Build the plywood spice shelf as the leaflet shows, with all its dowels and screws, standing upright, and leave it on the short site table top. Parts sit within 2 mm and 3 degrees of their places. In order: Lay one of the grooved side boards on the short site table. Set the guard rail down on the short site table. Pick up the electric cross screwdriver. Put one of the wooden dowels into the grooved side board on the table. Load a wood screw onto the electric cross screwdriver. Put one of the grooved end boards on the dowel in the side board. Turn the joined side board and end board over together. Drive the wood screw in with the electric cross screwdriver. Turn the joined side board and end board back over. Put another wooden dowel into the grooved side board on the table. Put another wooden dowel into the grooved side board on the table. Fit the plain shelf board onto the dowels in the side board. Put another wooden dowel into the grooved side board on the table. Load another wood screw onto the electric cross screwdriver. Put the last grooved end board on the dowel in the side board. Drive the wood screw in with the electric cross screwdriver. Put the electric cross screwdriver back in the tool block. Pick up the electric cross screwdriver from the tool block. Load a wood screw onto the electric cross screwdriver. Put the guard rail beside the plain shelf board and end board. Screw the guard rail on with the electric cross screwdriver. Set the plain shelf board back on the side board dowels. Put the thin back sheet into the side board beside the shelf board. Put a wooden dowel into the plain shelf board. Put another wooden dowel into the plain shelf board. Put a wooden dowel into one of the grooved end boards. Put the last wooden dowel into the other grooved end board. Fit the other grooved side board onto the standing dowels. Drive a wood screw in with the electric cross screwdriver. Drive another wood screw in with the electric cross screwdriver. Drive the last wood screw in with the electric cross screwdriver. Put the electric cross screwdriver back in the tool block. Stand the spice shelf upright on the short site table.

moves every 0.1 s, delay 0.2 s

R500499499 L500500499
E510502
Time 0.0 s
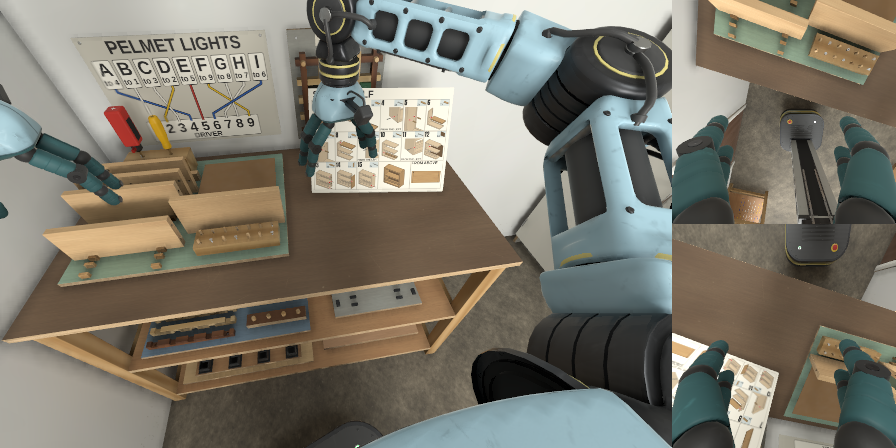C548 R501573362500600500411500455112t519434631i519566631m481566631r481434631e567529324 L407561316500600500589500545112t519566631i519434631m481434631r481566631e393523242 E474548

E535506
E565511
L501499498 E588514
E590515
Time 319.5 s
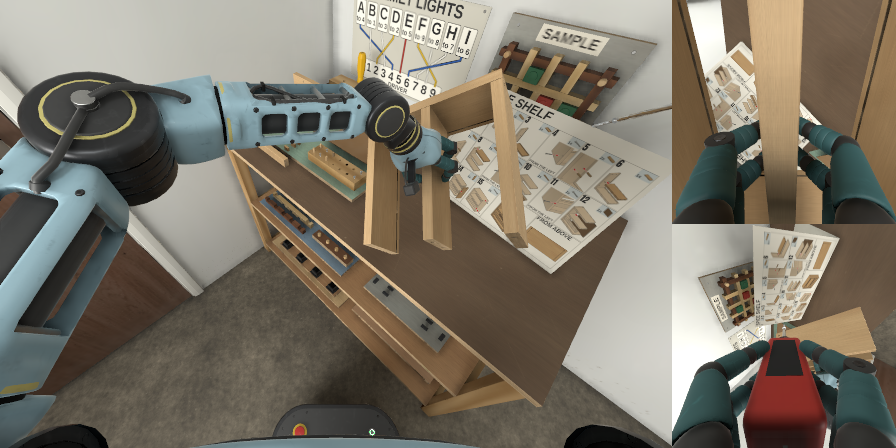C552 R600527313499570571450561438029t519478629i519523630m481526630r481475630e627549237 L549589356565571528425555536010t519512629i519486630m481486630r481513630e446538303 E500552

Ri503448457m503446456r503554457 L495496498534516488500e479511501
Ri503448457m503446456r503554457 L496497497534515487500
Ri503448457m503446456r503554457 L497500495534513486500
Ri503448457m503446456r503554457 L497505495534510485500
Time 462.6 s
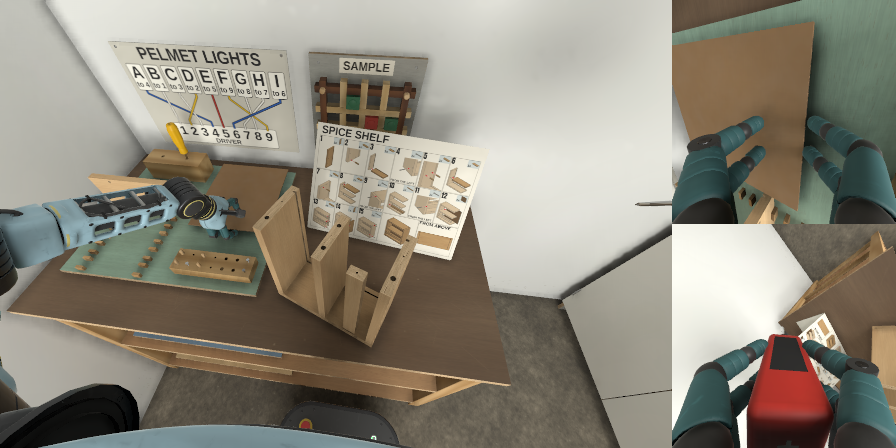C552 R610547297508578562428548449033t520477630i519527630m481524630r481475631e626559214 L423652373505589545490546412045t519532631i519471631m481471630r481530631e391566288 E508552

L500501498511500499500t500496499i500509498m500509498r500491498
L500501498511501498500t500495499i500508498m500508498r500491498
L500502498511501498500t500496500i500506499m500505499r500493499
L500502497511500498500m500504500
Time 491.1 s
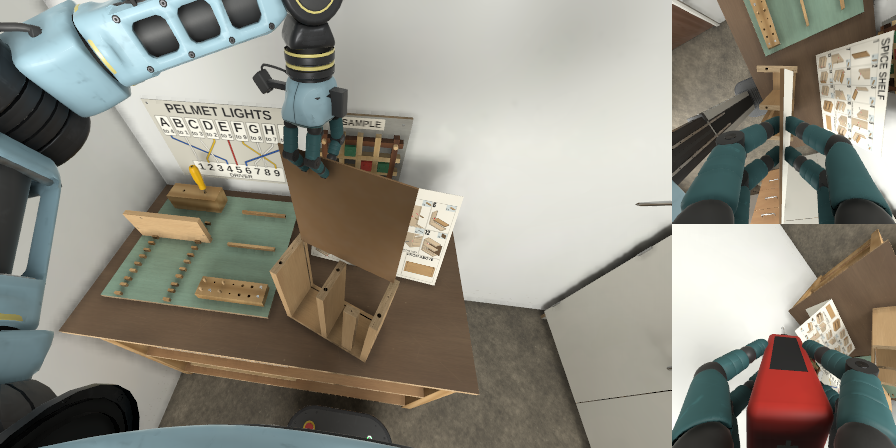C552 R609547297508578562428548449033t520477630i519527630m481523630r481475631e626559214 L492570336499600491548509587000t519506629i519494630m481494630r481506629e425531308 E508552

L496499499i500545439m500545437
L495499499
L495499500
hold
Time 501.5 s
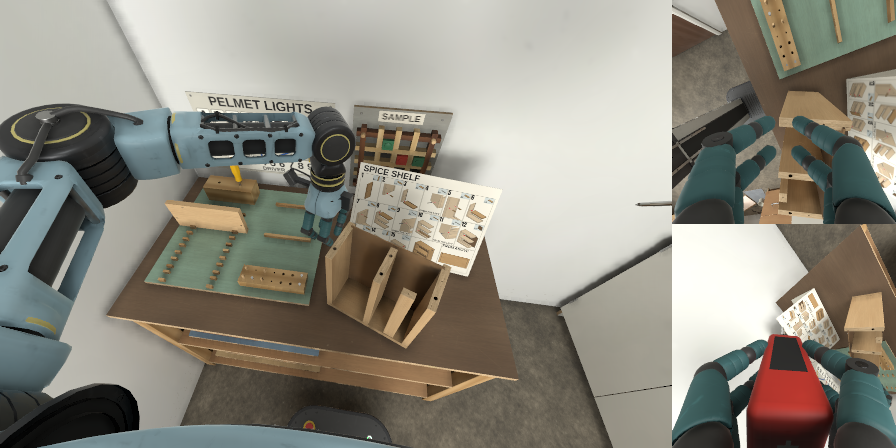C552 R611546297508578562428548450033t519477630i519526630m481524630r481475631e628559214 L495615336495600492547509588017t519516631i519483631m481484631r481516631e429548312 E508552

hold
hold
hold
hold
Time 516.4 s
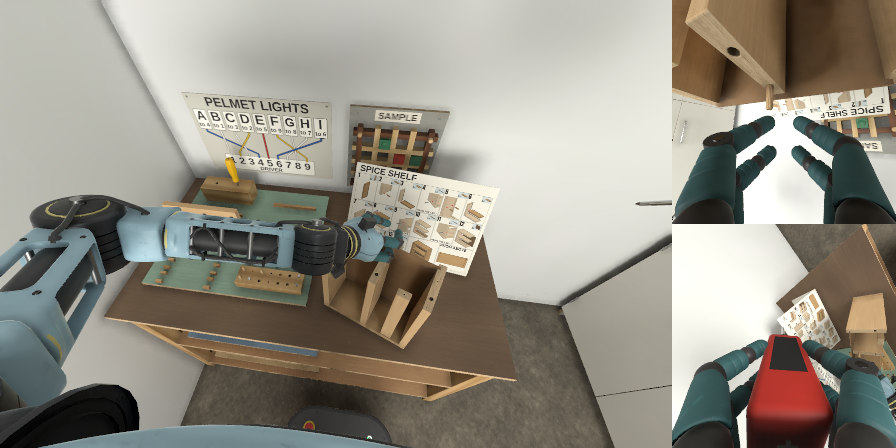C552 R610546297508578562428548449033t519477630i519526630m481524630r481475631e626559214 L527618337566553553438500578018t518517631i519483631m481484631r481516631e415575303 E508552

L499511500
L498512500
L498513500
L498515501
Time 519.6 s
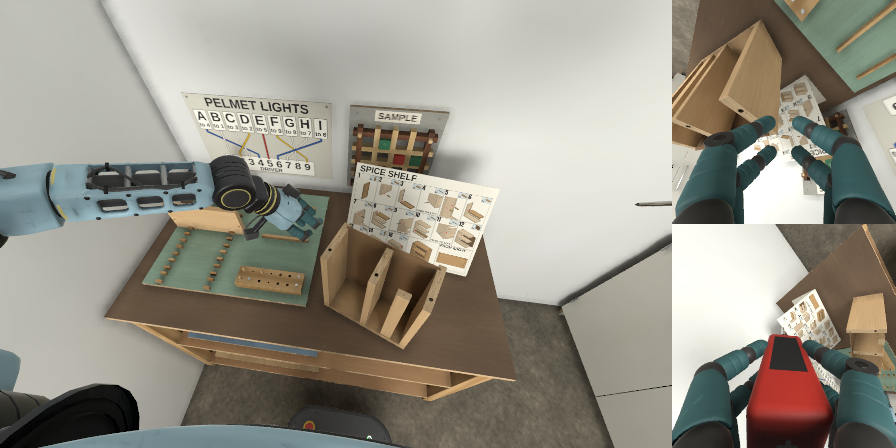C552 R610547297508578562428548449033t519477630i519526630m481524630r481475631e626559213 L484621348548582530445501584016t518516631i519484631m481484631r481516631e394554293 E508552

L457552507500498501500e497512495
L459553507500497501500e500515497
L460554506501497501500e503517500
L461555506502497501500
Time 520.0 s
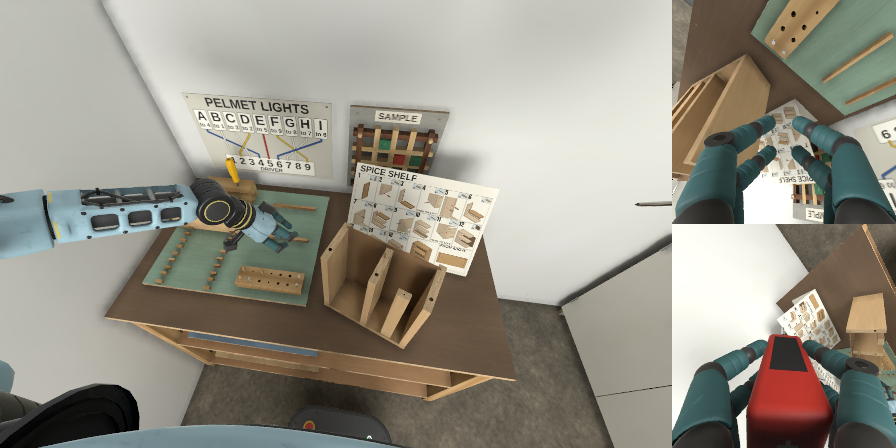C552 R610547297508578562428548449033t519477630i519526630m481524630r481475631e626559214 L468638351547584527445504583016t518516631i519484631m481484631r481516631e391559289 E508552

L462556506503497501500
L463556506503497501500
L467555505503497501500
L472552504502497501500
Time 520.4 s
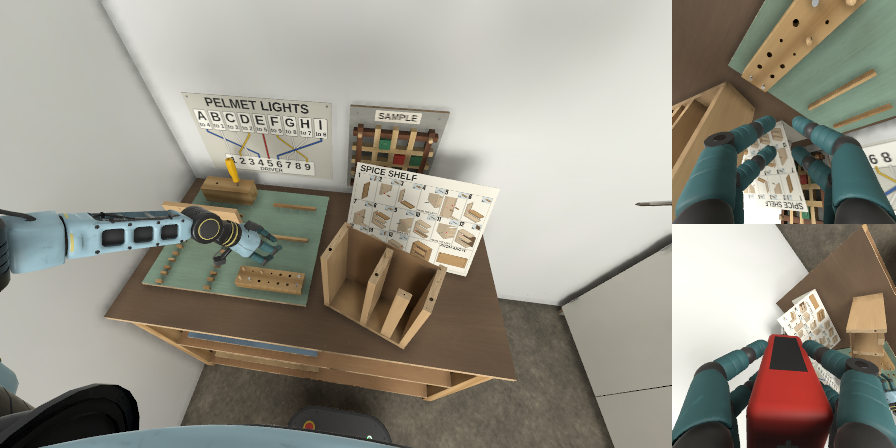C552 R610547297508578562428548449033t519477630i519526630m481524630r481475631e626559214 L453659353545584529442503582016t518516631i519484631m481484631r481516631e392565289 E508552

Ri499445455m499448459r499555455 L482541502
Ri499445455m499448459r499555455 L491529500
Ri499445455m499448459r499555455 L498516499
Ri499445455m499448459r499554455
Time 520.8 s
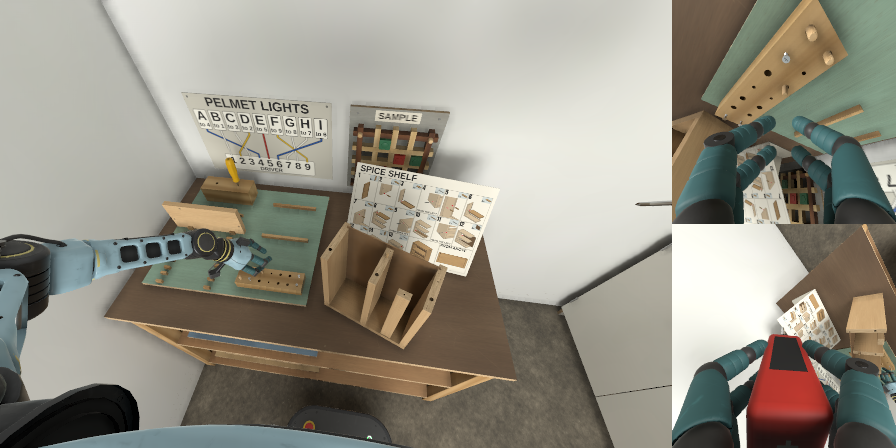C552 R610547297508578562428548449033t519477630i519526630m481524630r481475631e626559214 L443677355544584532440501580016t518516631i519484631m481484631r481516631e396578287 E508552

Ri499445455m499448459r499554455 L499502499501499500500
Ri499445455m499448459r499555455 L499500499
Ri499445455m499448459r499555455
Ri499445455m499448459r499555455 L500500499
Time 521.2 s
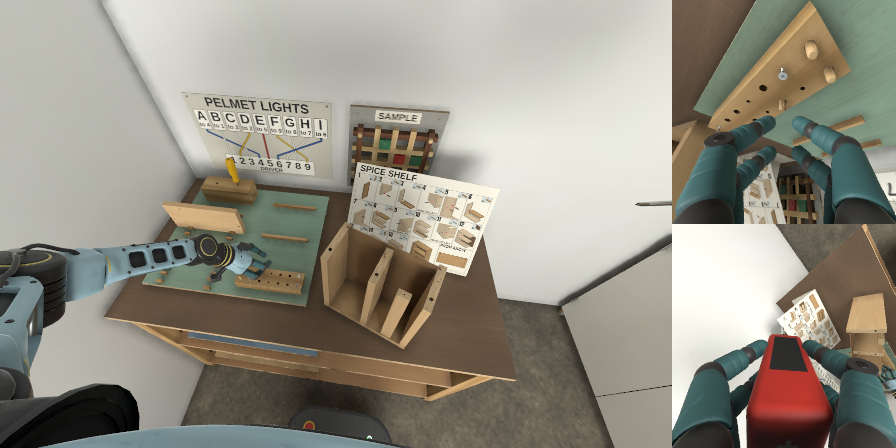C552 R610547297508578562428548449033t519477630i519526630m481524630r481475631e626559214 L443681355543584533440500580016t518516631i519484631m481484631r481516631e397581287 E508552

Ri499445455m499448459r499554455 L501505499
Ri499445455m499448459r499554455 L503510499
Ri499445455m499448459r499555455 L503514499
Ri499445455m499448459r499555455 L501514499
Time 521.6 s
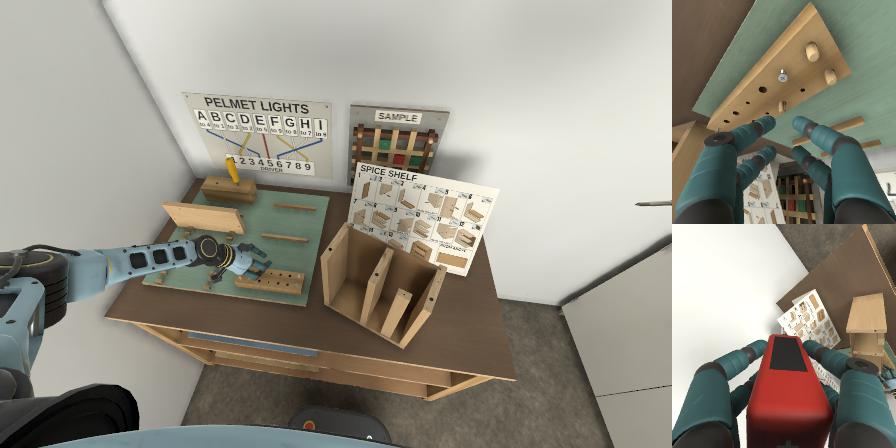C552 R610547297508578562428548449033t519477630i519526630m481524630r481475631e626559214 L443682355543584533439500579016t518516631i519484631m481484631r481516631e398582287 E508552

Ri499445455m499448459r499555455 L500510498
Ri499445455m499448459r499554455
Ri499445455m499448459r499554455
Ri499445455m499448459r499555455
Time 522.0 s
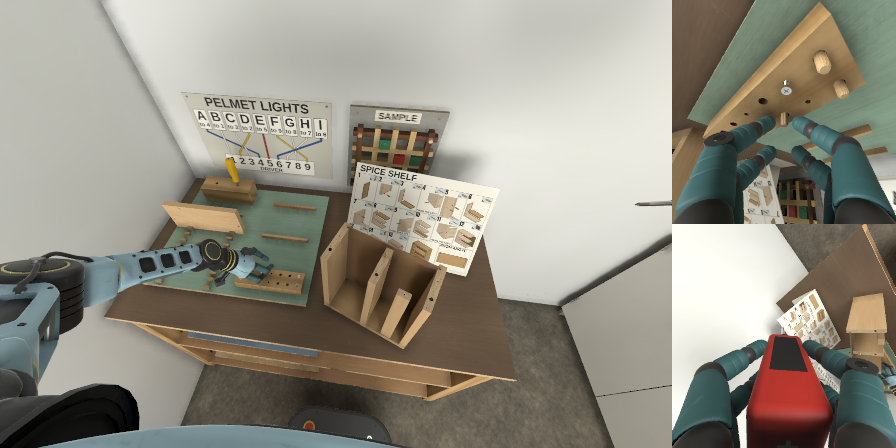C552 R610547297508578562428548449033t519477630i519526630m481524630r481475631e626559214 L443686355543584533439500579016t518516631i519484631m481484631r481516631e400586286 E508552

Ri499445455m499448459r499555455
Ri499445455m499448459r499555455 Lt500494500i500506500m500504500r500496500
Ri499445455m499448459r499554455 L499500500
Ri499445455m499448459r499554455
Ri499445455m499448459r499555455 Lt500494499i500506499m500504500r500496500
Ri499445455m499448459r499555455 Lt500494500i500506500m500504501r500496501
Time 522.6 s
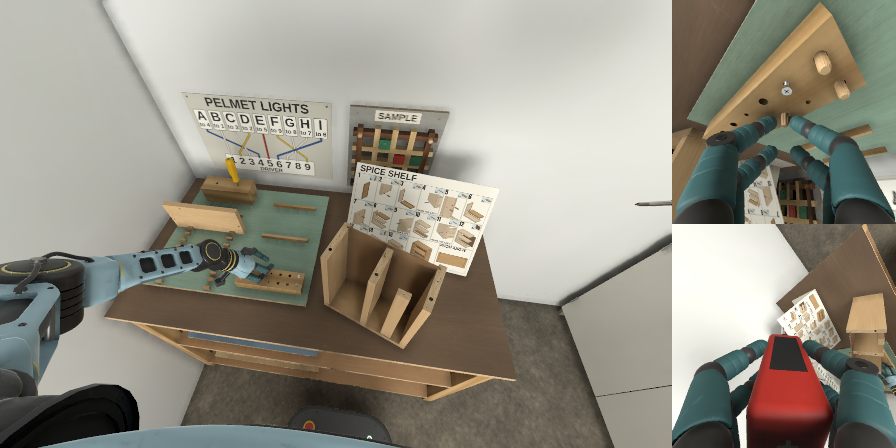C552 R610547297508578562428548449033t519477630i519526630m481524630r481475631e626559214 L443686355543584533439500579010t518512631i519486631m481486631r481514631e400586287 E508552

Ri499445455m499448459r499555455 Lt500499500i500501500r500496501
Ri499445455m499448459r499554455 Lm500505500r500495500
Ri499445455m499448459r499554455 Li500501499m500506500r500494500
Ri499445455m499448459r499555455 L500501499500500500500t500494498i500508498m500505498r500495498
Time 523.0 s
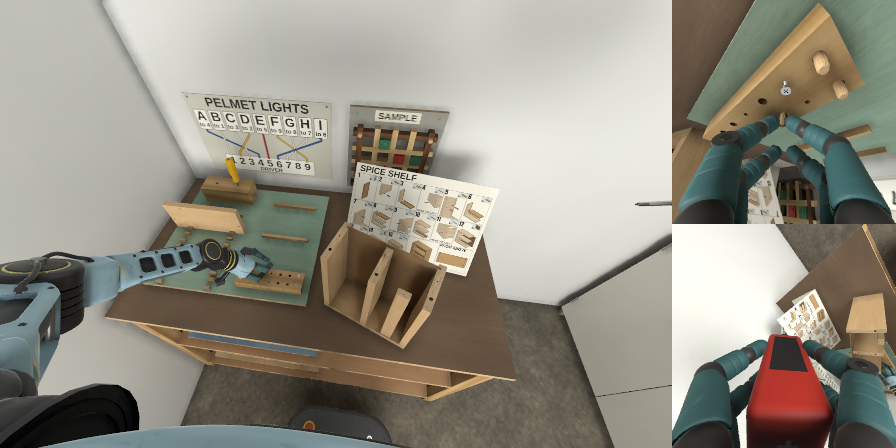C552 R610547297508578562428548450033t519477630i519526630m481524630r481475631e626559214 L443686355543584533439500579005t518509632i519488632m481490631r481510631e400586287 E508552

Ri499445455m499448459r499555455 Lt500490496i500513495m500508495r500492495
Ri499445455m499448459r499555455 Lm500508495r500492495
Ri499445455m498448459r499554455 Lt500492497
Ri499445455m498448459r499554455
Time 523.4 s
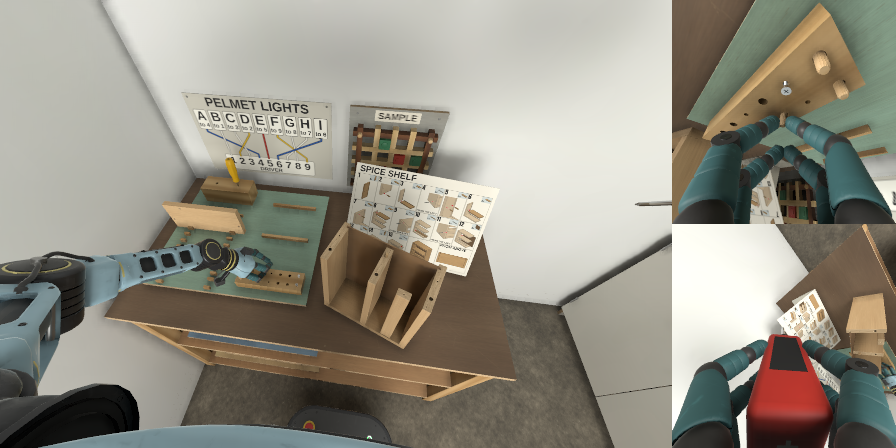C552 R610547297508578562428548449033t519477630i519526630m481524630r481475631e626559214 L443686355543584533439500579003t518508631i519488632m481494631r481506631e401586287 E508552

Ri499445455m498448459r499555455
Ri499445455m498448459r499555455
Ri499445455m498448459r499555455
Ri499445455m498448459r499554455
Ri499445455m498448459r499554455
Ri499445455m498448459r499555455
Ri499445454m498448459r499555455
Ri499445454m498448459r499555455 L499500500
Ri499445455m498448459r499555455 L499497500
Ri499445455m498448459r499555455 L499494499
Rt500537480i499445455m498448459r499555455 L500487499t500493497i500511495m500506497r500494497e494487504
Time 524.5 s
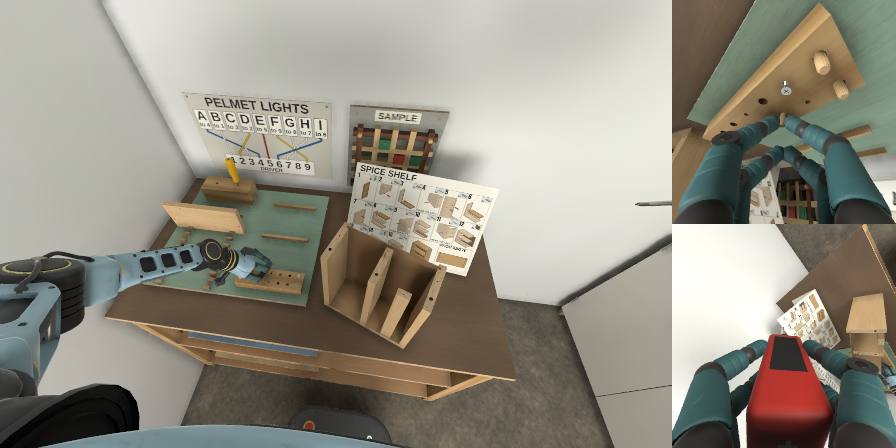C552 R610547297508578562428548449033t519477630i519526630m481524630r481475631e626559214 L443686355543584533439500579003t518508631i519489632m481494630r481506630e401586287 E508552

Ri499445454m498448459r498554455 L500481499t500496499i500508497m500503499r500497499
Ri499445454m498448459r498554455 L503469498m500502499r500498499
Rt498536480i499445454m498449459r499555455 L507459496
Ri499445454m498449459r499555454 L516451492t500495498r500497499
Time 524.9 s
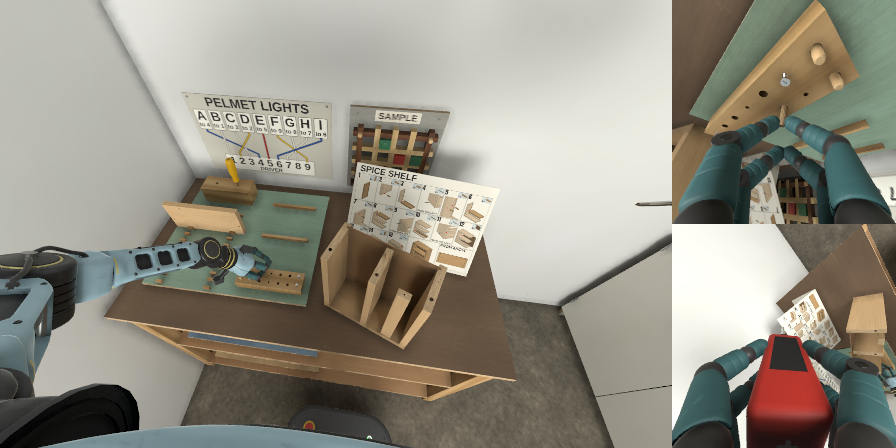C552 R610547297508578562428548449033t521477630i519527630m481523630r481475631e626559213 L443683355543584533439500579003t518508631i519488632m481494630r481506630e399582287 E508552

Ri499445454m498449459r499555454 L525447488t500494497i500509496m500504498r500496498
Ri499445454m498449459r499555454 L532445486t500493497i500510496m500505498r500495498e490459505
Rt499537480i499445454m498449459r499554454 L535445484i500511495m500506497r500494497e491466501
Ri499445454m498449459r499554454 L536445484t500493497i500513495m500507497r500493497e492473498
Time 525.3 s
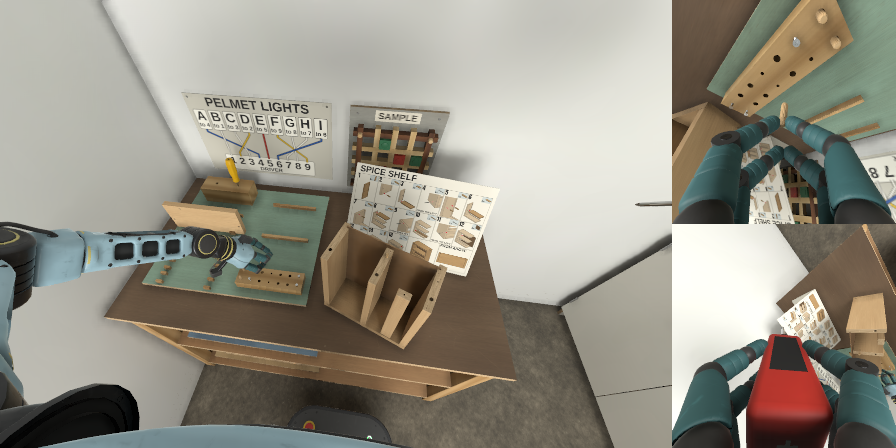C552 R610547297508578562428548450033t520477630i519526630m481523630r481475631e626559214 L448668354543584534439499579003t518508632i519489632m481494630r481507630e393569289 E508552

Ri499445454m498449459r499554455 L536445484t500492497
Ri499445454m498449459r499554455 L537446483500501500500m500507497r500493497
Ri499445454m498449459r499555454 L538448483
Ri499445454m498449459r499555454 L541450483
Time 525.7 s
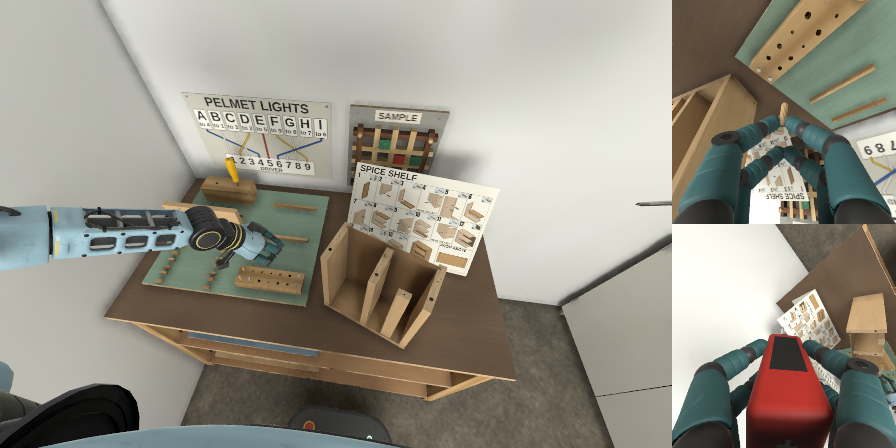C552 R610547297508578562428548449033t520477630i519526630m481523630r481475631e626559214 L460649349543584534439500579003t518508631i519489632m481494630r481506630e390559288 E508552

Ri499445454m498449459r499555454 L543452482
Ri499445454m498449459r499554454 L546455481500501499500
Ri499445454m499449459r499554454 L547458480
Ri499445454m499449459r499554454 L550462479e523488524
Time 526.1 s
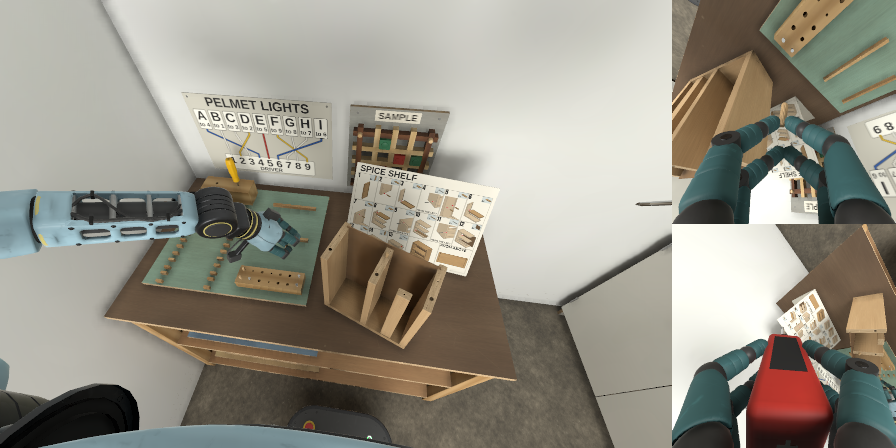C552 R610547297508578562428548450033t520477630i519526630m481523630r481475631e626559214 L474631343543584534439499579003t518508632i519489632m481494630r481506630e390555289 E508552

Ri499445454m499449459r499554455 L551467477500501500500t500493497i500511495m500506497r500494497e530488527
Ri499445454m499449459r499554455 L555473476t500494497i500510496m500505498r500495498e536491530
Ri499445454m499449459r499555454 L556481475t500496498i500508497m500502499r500498499e544494531
Ri499445454m499449459r499555454 L559489475500501499500e549498530
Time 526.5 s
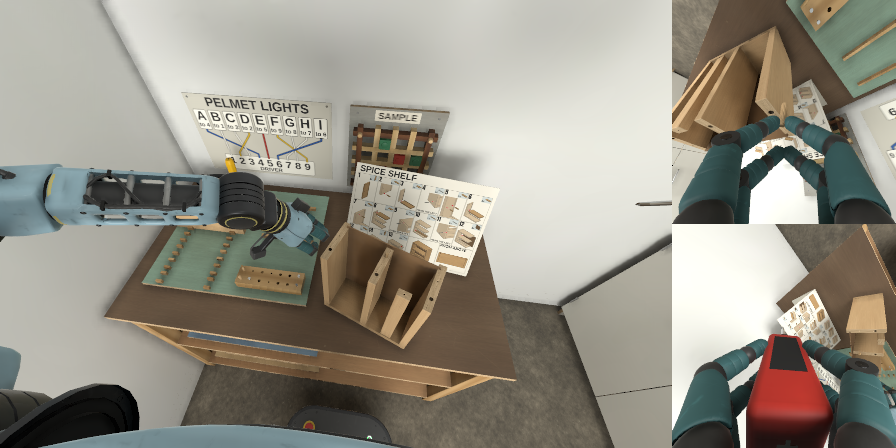C552 R610547297508578562428548450033t520477630i519526630m481523630r481475631e626559214 L491618337543584533440499580003t518508632i519489632m481494630r481506630e397551296 E508552

Ri499445454m499449459r499555454 L559497475
Ri499445454m499449459r499554454 L555506475
Ri499445454m499449459r499554454 L548511478t500494498i500509497m500504499r500496499
Ri499445454m499449459r499554454 L531515485i500510496m500505498r500495498
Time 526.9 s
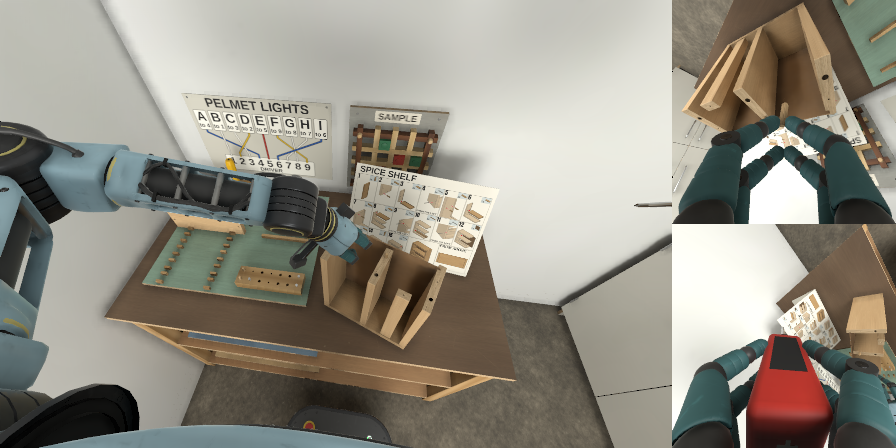C552 R610547297508578562428548449033t520477630i519526630m481523630r481475631e626559214 L511614329543584533440499580003t518508632i519489632m481493630r481507630e413550307 E508552

Ri499445454m499449459r499554455 L514516492t500493498i500511496m500506498r500494498
Ri499445454m499449459r499554455 L501512497t500493497i500512495m500507497r500493497
Ri499445454m499449459r499555454 Li500511495m500505497r500494497
Ri499445454m499449459r499555454 L497502499t500495498i500508497m500502499r500498499
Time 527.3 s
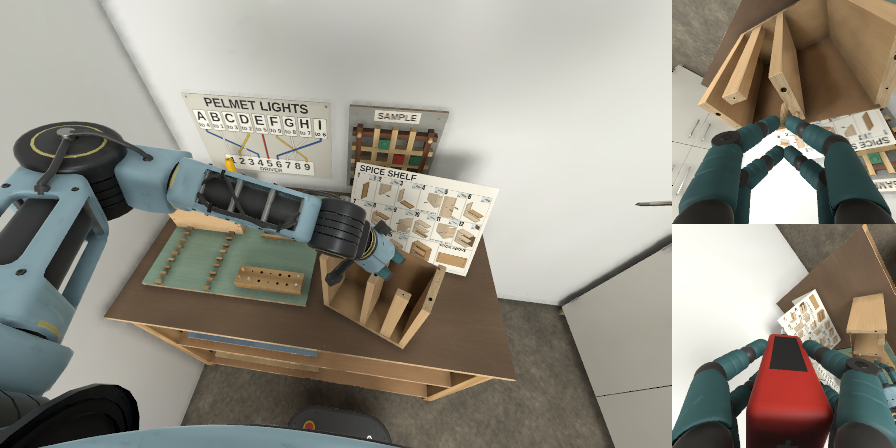C552 R609547297508578562428548450033t520477630i519526630m481523630r481475631e625559214 L524618323543584533440499580003t518508632i519489632m481494630r481506630e426554311 E508552

Ri499445454m499449459r499555454 Lt500496498
Ri499445454m499449459r499554454
Ri499445454m499449459r499554454 Lr500497499
Ri499445454m499449459r499554454 L499499499
